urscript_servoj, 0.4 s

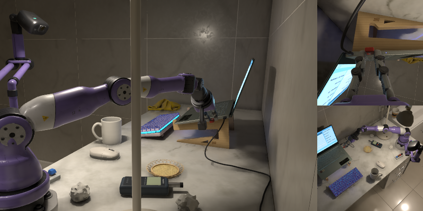R joints -8 69 27 -23 35 -22, 597 172 132, 64 41 -65, -69 68 -25, 14. Camera 63 -537 356, 41 89 -21, 91 -42 1
servoj([-0.1393, 1.2044, 0.4673, -0.4031, 0.6134, -0.3871])
rq_move(210)

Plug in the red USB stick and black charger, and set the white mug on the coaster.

servoj([-0.1407, 1.2165, 0.4442, -0.4048, 0.6236, -0.3817])
rq_move(157)
